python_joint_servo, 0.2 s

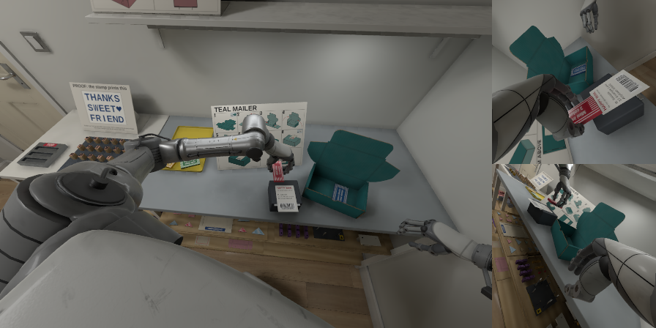R joints 21 76 -45 105 120 -29 -62, 536 -362 85, 15 24 -96, 50 82 28, 28, tips 15 28 134, 26 72 135, 7 72 135, -11 43 71. L joints 34 46 -49 117 55 -61 2, 566 122 125, 0 0 -100, -48 88 0, 35, tips 14 -21 134, 26 -73 135, 7 -73 135, -11 -46 60. Torso joints 825. Base. Head 28 52. Camera 121 34 717, 54 29 -79, 47 -88 0
right.servo_j([0.369, 1.325, -0.791, 1.827, 2.088, -0.498, -1.077])
right.gripper.move(0.028)
right.move_thumb(0.015, 0.028, 0.134)
right.move_index(0.026, 0.072, 0.135)
right.move_middle(0.007, 0.072, 0.135)
right.move_ring(-0.011, 0.043, 0.071)
left.servo_j([0.592, 0.805, -0.847, 2.041, 0.957, -1.060, 0.033])
left.gripper.move(0.035)
left.move_thumb(0.014, -0.021, 0.134)
left.move_index(0.026, -0.073, 0.135)
left.move_middle(0.007, -0.073, 0.135)
left.move_ring(-0.011, -0.046, 0.060)
torso.move(0.825)
base.move(0.000, 0.000, 0.000)
head.move(0.493, 0.903)

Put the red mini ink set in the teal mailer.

right.servo_j([0.367, 1.325, -0.789, 1.827, 2.090, -0.499, -1.079])
right.move_ring(-0.011, 0.044, 0.071)
left.servo_j([0.701, 0.717, -0.902, 1.937, 1.057, -1.058, -0.102])
left.gripper.move(0.021)
left.move_thumb(0.015, -0.036, 0.131)
left.move_index(0.025, -0.066, 0.134)
left.move_middle(0.007, -0.066, 0.133)
head.move(0.491, 0.903)
